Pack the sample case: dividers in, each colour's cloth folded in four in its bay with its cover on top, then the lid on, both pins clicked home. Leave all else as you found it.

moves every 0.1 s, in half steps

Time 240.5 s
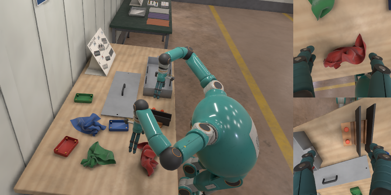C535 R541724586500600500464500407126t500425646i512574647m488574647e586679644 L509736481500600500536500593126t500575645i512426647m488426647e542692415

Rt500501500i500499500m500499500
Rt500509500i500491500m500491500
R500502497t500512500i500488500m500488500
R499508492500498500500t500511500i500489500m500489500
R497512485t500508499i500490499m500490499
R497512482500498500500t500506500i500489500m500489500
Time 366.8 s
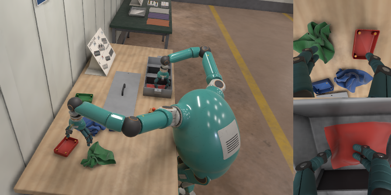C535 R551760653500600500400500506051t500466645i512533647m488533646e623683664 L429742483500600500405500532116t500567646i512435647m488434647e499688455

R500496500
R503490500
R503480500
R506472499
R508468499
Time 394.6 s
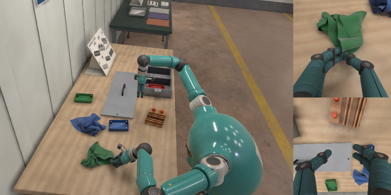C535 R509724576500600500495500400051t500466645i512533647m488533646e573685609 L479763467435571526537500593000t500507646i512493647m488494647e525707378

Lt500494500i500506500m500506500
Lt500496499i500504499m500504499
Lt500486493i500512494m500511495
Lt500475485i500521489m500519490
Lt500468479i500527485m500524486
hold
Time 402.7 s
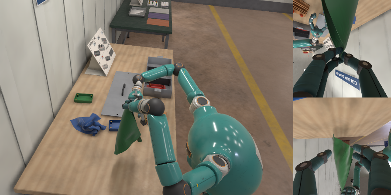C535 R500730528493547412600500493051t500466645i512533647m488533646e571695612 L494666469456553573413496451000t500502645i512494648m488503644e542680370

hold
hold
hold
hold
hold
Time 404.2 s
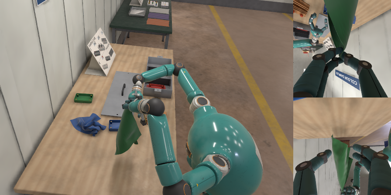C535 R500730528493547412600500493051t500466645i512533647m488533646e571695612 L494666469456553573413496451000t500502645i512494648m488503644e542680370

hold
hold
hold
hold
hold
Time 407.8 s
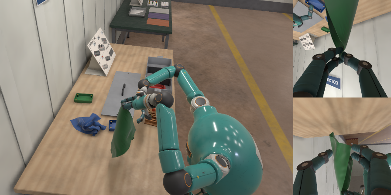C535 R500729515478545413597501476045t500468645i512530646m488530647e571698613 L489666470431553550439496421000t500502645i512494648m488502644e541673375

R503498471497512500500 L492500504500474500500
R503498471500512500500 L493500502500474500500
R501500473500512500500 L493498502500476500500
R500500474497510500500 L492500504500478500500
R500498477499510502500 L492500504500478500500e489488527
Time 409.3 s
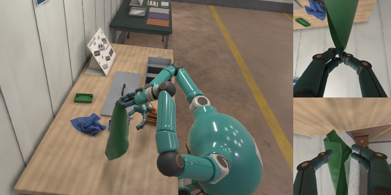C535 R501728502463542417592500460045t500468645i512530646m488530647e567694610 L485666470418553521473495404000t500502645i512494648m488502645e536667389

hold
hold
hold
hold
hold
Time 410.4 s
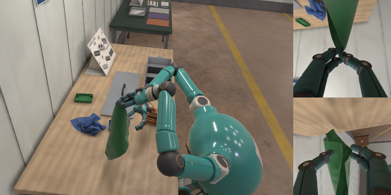C535 R500728500463542417591500460037t500472645i512527646m488525647e565694609 L485666470418553521473495404000t500502645i512494648m488502645e536667389

R494496469t500504500i500496500
R494496469t500505499m500495499
R494496467t500501500m500499500
R494498467m500501500
R492502468e474472471
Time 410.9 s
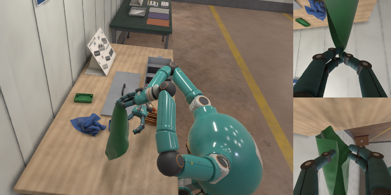C535 R499727491464542417592500460029t500476645i512523646m488522647e557690603 L485666470418553521473495404000t500502645i512494648m488502645e536667389

R490502471500502500500e476472470
R490506471
R489510473
R486512473
R487512474
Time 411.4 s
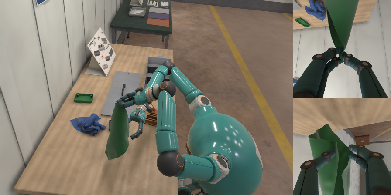C535 R496729483463542417591500459030t500476645i512523646m488523647e550685596 L485666470418553521473495404000t500502645i512494648m488502645e536667389

R491510482
R496506489
R497502495
hold
hold
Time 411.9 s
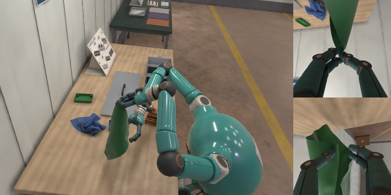C535 R494730480463542417591500459030t500476645i512523646m488523647e547686593 L485666470418553521473495404000t500502645i512494648m488502645e536667389

hold
hold
R500502500500504500500
R501502498500508500500
R501500498501514498500
R500498497503520500500
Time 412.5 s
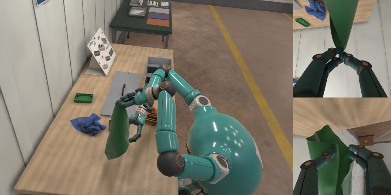C535 R494731479457543421588500452030t500476645i512523646m488523647e546691594 L485666470418553521473495404000t500502645i512494648m488502645e536667389

R498498496502524501500
R497498495500524500500
R498500496500524500500
R498500496500524500500
R497500497500524500500
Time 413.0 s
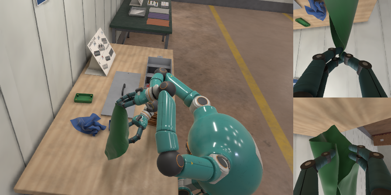C535 R493731478440544433575500434030t500476645i512523646m488523647e541697592 L485666470418553521473495404000t500502645i512494648m488502645e536667389

R498500496500524500500
R498500496500524500500
R498498496500524500500
R497500497500524500500
R497500497500524500500
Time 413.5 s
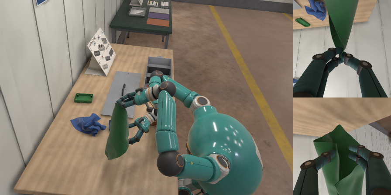C535 R492731478427544448558500418030t500476645i512523646m488523647e534698584 L485666470418553521473495404000t500502645i512494648m488502645e536667389

R497500497500522500500
R497500497500522500500
R496500499500524500500
R496500499500524500500
R495500496500524500500e479490452
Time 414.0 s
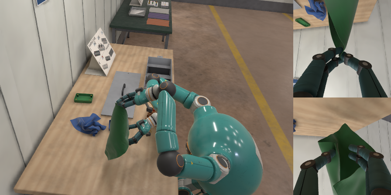C535 R491730478417544465539500408030t500476645i512523646m488523647e528698573 L485666470418553521473495404000t500502645i512494648m488502645e536667389

R495500496500524500500
R497500497500518500500
R498500499500510500500
hold
hold
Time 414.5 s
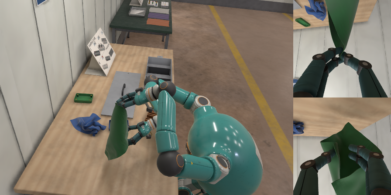C535 R490730478414544475528500404030t500476645i512523646m488523647e525696565 L485666470418553521473495404000t500502645i512494648m488502645e536667389

hold
hold
hold
hold
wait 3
R499502502t500504500i500497500m500496500
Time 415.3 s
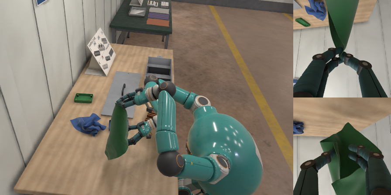C535 R490730478414544475528500404030t500476645i512523646m488523647e525696565 L485666470418553521473495404000t500502645i512494648m488502645e536667389

R497502503t500505500i500496500m500495500
R498500506m500495500
R498500506t500505500i500496500m500495500
R499500504t500505500i500496500m500495500
R497500503i500496500m500495500
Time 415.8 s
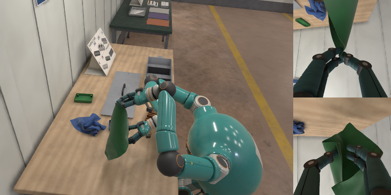C535 R490731479414544475528500404017t500483645i512518646m488516647e525697566 L485666470418553521473495404000t500502645i512494648m488502645e536667389

R496500505t500505500i500496500m500495500
R496502505t500505500i500496500m500495500
R498502506t500505500i500496500m500495500
R498500506t500505500i500496500m500494500
R498500506t500505500i500496500m500494500
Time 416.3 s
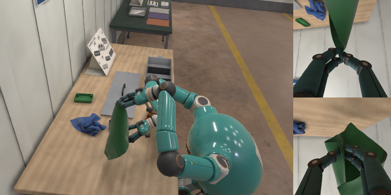C535 R489731480414544475528500404004t500490645i512512646m488509647e526697568 L485666470418553521473495404000t500502645i512494648m488502645e536667389

R497500503t500505500i500496500m500494499
R499500502t500505500i500496500m500494499
Rt500506499i500495500m500494499
Rt500501499i500494500
Ri500493499m500496499
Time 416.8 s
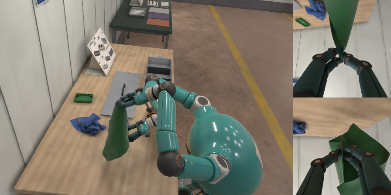C535 R489731481414544475528500404000t500492647i512510648m488506648e526697569 L485666470418553521473495404000t500502645i512494648m488502645e536667389

Ri500492499
Ri500492499m500498499
Rt500509496i500494497m500493497
Rt500520490i500486492m500484492
Rt500530482i500479487m500476486
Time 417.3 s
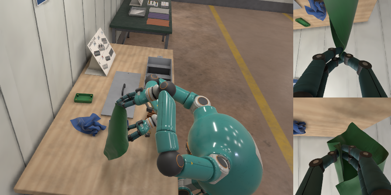C535 R489731481414544475528500404000t500490646i512506647m488505648e526697569 L485666470418553521473495404000t500502645i512494648m488502645e536667389

Rt500532480i500476486m500474485
Rt500528482i500478487
Ri500479488m500477487
Rt500526483
hold
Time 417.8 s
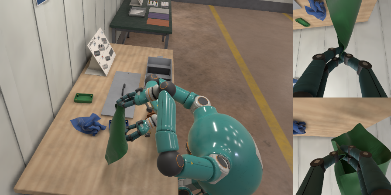C535 R489731481414544475528500404000t500495644i512503646m488503646e526697569 L485666470418553521473495404000t500502645i512494648m488502645e536667389

hold
hold
hold
hold
hold
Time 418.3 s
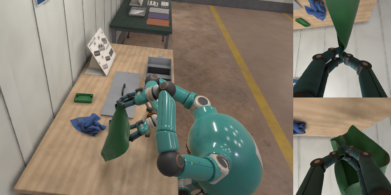C535 R489731481414544475528500404000t500495644i512503646m488503646e526697569 L485666470418553521473495404000t500502645i512494648m488502645e536667389

hold
hold
hold
hold
hold
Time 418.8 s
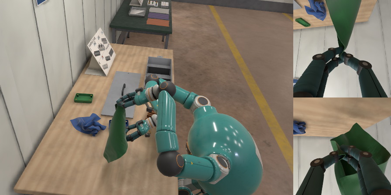C535 R489731481414544475528500404000t500495644i512503646m488503646e526697569 L485666470418553521473495404000t500502645i512494648m488502645e536667389

hold
hold
hold
hold
hold
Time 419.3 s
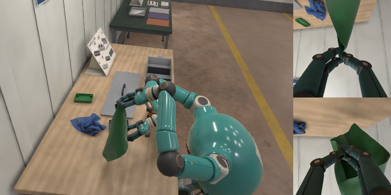C535 R489731481414544475528500404000t500495644i512503646m488503646e526697569 L485666470418553521473495404000t500502645i512494648m488502645e536667389

hold
hold
hold
hold
hold
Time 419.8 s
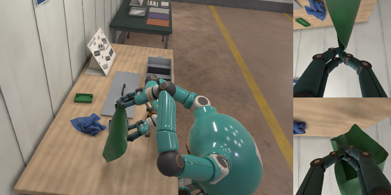C535 R489731481414544475528500404000t500495644i512503646m488503646e526697569 L485666470418553521473495404000t500502645i512494648m488502645e536667389

hold
hold
hold
hold
hold
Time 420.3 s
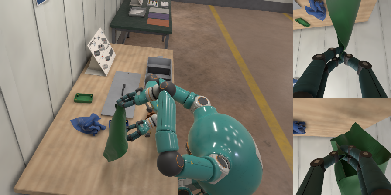C535 R489731481414544475528500404000t500495644i512503646m488503646e526697569 L485666470418553521473495404000t500502645i512494648m488502645e536667389

hold
hold
R499498502503500500500 L498500499
R499496504 L498502499497500500500
R498494506507498498500 L495504496493502499500
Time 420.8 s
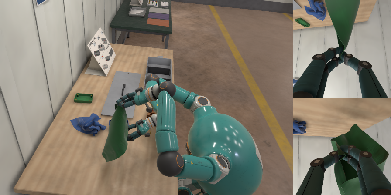C535 R488730481414544475528501404000t500495644i512503646m488503646e526696569 L485666470418553520473495404000t500502645i512494648m488502645e536667389

R498492509511494499500 L494506495488504498500
R497486513515494497500 L494510492484506497500
R496484517517492495500 L491512492481506498500
R495482519519490495500 L489512491480508496500
R494482521522490495500 L489512491477508497500
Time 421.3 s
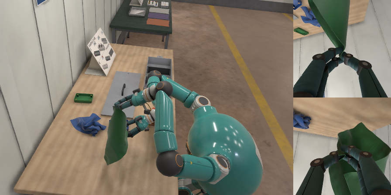C535 R487727485417550476535514407000t500495644i512503646m488503646e530691573 L483669468420558517467481408000t500502645i512494648m488503644e535667390

R493480518522490495500e520466514 L489512488476508498500
R495480519522490495500 L489512488477508497500
R494480521524490496500 L487514487475508495500
R492480519522490495500 L488516490475510495500
R491480521521490496500 L488514490477512497500
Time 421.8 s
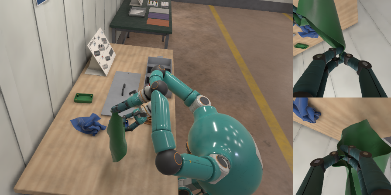C535 R486722491421559480544531416000t500495644i512503646m488503646e535684577 L480673465423563509459462417000t500502645i512495648m488503644e534667391

R492478519521490496500 L489514488476512498500
R492478519522490495500 L487516487476512498500
R489478520522488495500 L486516489478512498500
R489480520521488496500 L488520490480512496500
R489480520521488496500 L489520488480514496500
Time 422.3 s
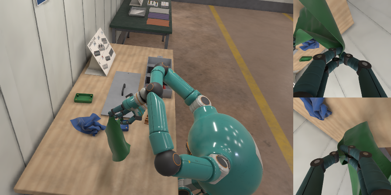C535 R483716496426565485554545429000t500495644i512503645m488503646e538680579 L476677461426567504449447433000t500501644i512495648m488504643e533669391

R488480518523488498500 L487516487480516496500
R488478518523488498500 L487518487480516496500
R488478518521488496500 L489520486481516498500
R488478518521488496500 L489520486481516498500t500476483e504504488
R486478517521488496500 L489520486481518498500
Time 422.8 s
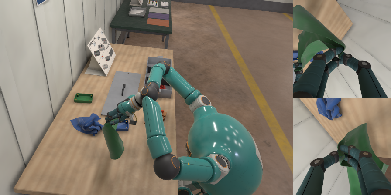C535 R480710501429570490563556447000t500495644i512503645m488503647e540677579 L473683457428570502438438452000t500499643i512495648m488505643e533671388

R485478519521488496500 L489516486483518496500
R485478519521488496500e507484495 L489518486483518496500
R485478519521488496500 L489520486483518496500
R486478517521486496500 L489520486484520497500
R486480517521486496500 L489520486484520497500
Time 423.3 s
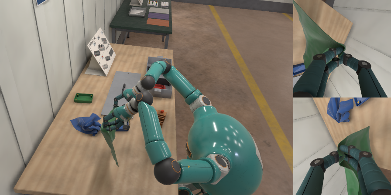C535 R476704507433574496571563467000t500495644i512503645m488503647e541673578 L470688453431572504429434475000t500499643i512495648m488505643e534673385

R485478519521488496500 L489518486483520496500
R485478519521488496500 L490518487484520495500
R488480518520488498500 L490518487485518496500
R489482514518490497500 L490516487487516497500
R490484512515492497500 L492514488488514498500
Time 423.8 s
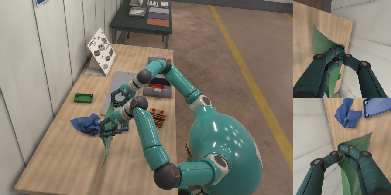C535 R472699512435576502575565487000t500495644i512502645m488503647e541671576 L467693450435576505424435497000t500499643i512495648m488505643e534676382

R492488509511492499500 L494510492490510500500
R495492509508496499500 L497506495493506499500
R497496507 L498504496496504499500
hold
R499500504500500500500
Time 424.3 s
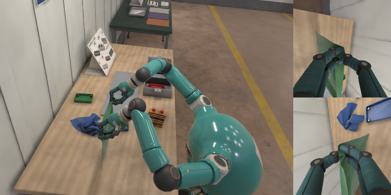C535 R471697513436576504576564495000t500495644i512502645m488503647e541671575 L466695449436576505424435506000t500499643i512495648m488505643e533677381

R499500504
hold
hold
hold
hold
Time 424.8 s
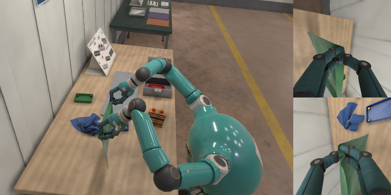C535 R471696513436577504576564495000t500495644i512502645m488503647e541671575 L466695449436576505424435506000t500499643i512495648m488505643e533677381

hold
hold
hold
hold
R497504503 L497504497
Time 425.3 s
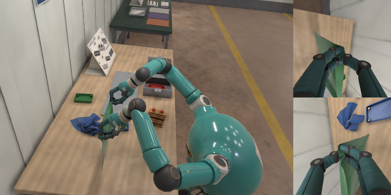C535 R471696513436577504576564495000t500495644i512502645m488503647e541671575 L466695449436576505424435506000t500499643i512495648m488505643e533677381

R495508503 L494508498
R490516502 L490516500
R486524501 L486522501
R482534500 L483532502
R483540499e493510499 L483540502
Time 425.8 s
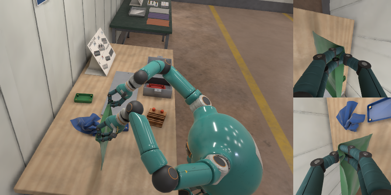C535 R468701513436577504576564495000t500495644i512502645m488503647e539673575 L463700449436576505424436506000t500499643i512495648m488505643e532679381

R488544498 L489544501498500499500
R496544499500500497500 L497546500500500497500
R503548500 L504546501500500497500
R508546499500500497500 L511546499500498497500e502508491
R516542500499502494500 L518542500499500494500
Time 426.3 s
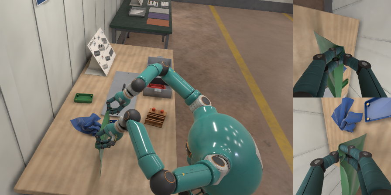C535 R467714512437578504578563495000t500495644i512502645m488503647e538677576 L463712449437578504422437505000t500499643i512495648m488505643e531683380

R524540499499502494500 L523540498499500494500
R527538499499500494500 L527538496498500493500
R530534498499500492500 L530534498499500492500
R532530498500500490500 L534532499499500492500
R532530498500500490500 L535530498498500490500
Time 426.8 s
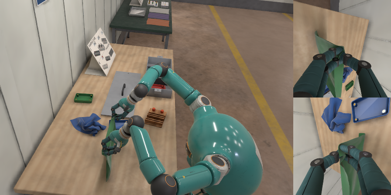C535 R475724512443582504582557494000t500495644i512502645m488503647e538680578 L471722449442582504419442506000t500499643i512495648m488505643e532686377

R534530497499500492500e505498507 L535528495499500489500
R535528498499500492500e503500505 L534528497500500490500
R535528498500500490500e502504507 L535530498499500492500
R534530499500500490500 L535530498498500490500
R534528499499500489500 L535530498499500489500
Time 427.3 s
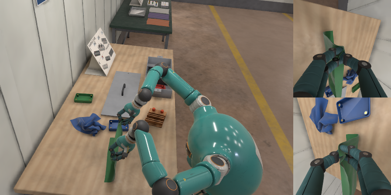C535 R485732511450586504586550494000t500495644i512502645m488503647e538680580 L481731448450586504414450506000t500499643i512495648m488505643e533688374

R535528498499500489500 L535528498499500489500
R535528498500500490500 L537528496498500490500
R535528498500500490500 L537526496498500490500e505498494
R535526498499500489500 L538526497499500489500
R537526499499500489500 L538526497500500487500
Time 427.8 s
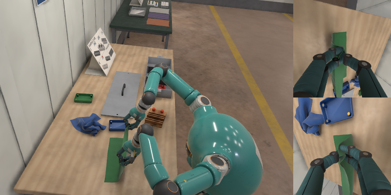C535 R495740510458591503591542494000t500495644i512502645m488503647e538682581 L491738448458591503409458506000t500499643i512495648m488505643e534688373

R538524497500500487500 L538526497499500486500
R538524497499500486500 L539524496499500486500
R538524497499500486500 L539522496499502486500
R538522497500500487500 L538522497499500489500
R538522497500500487500e500500500 L538524497497500487500
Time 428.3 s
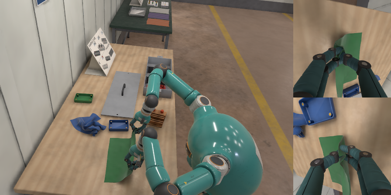C535 R506746510470595502595531493000t500495644i512502645m488503647e537684581 L502745447469595503405469506000t500499643i512494649m488505643e535690371

R535524498500500487500 L537524496499500486500
R530520498499500489500 L532520498499500489500
R525516497499500492500 L525514497499500492500
R517510501499500494500 L517510498
R510506500 L508506499500500497500e503492500
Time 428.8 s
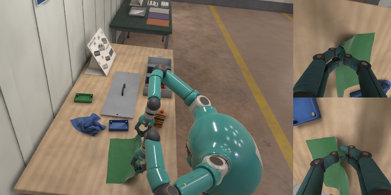C535 R514751509478598502597522493000t500495644i512502645m488503647e537685582 L510750446478598502403478507000t500499643i512494649m488505643e535691370

R504502501500500497500 L506502499500500497500e502494501
hold
R500500500
L498500499
hold
hold
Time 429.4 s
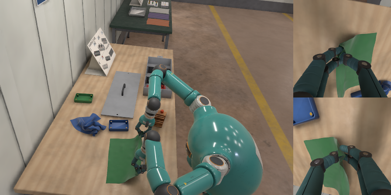C535 R514752509479598501598521493000t500495644i512502645m488503647e537685582 L511750446479598502402479507000t500499643i512494649m488505643e535691370

R497500500501500498500 L498500499501500498500
R493498499501498496500 L496498499504500495500
R484496497500498490500 L491498498506498492500
R476494498499498486500 L487498497510498490500
R471492497498496483500 L484496495514498489500
